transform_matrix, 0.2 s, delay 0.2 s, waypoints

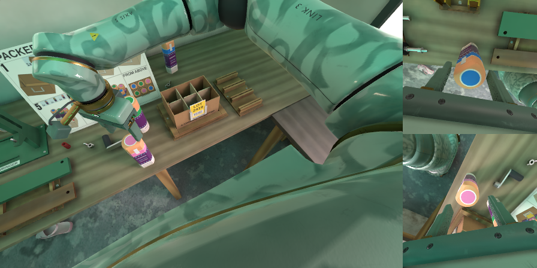R 400 39 198, -2 -2 -100, 73 69 -3, 68. L 408 621 148, -1 0 -100, -13 -99 0, 68. Base. Camera 114 -31 585, 42 -23 -88, -48 -88 0
right matrix: -0.686 0.728 -0.016 0.400 0.728 0.686 -0.020 0.039 -0.004 -0.025 -1.000 0.198; gripper: 0.068
left matrix: 0.991 -0.131 -0.009 0.408 -0.131 -0.991 0.002 0.621 -0.010 -0.001 -1.000 0.148; gripper: 0.068
base: 0.000 0.000 0.000

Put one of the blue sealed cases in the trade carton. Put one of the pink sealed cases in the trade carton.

right matrix: -0.683 0.730 -0.015 0.392 0.730 0.683 -0.018 0.040 -0.003 -0.023 -1.000 0.163
left matrix: 0.991 -0.135 -0.006 0.408 -0.135 -0.991 0.001 0.622 -0.006 0.000 -1.000 0.149
